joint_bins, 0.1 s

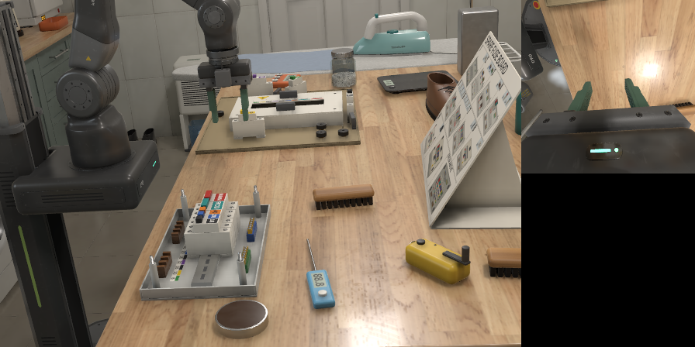R joints 6 20 107 -1 52 -95, 410 -101 1001, 0 -1 -100, 100 0 0, 57. Torso joints 481. Base. Camera 652 -1546 1460, -12 92 -38, 99 9 -10

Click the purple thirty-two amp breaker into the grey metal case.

114 127 130 128 128 142 132 128 128 128 128
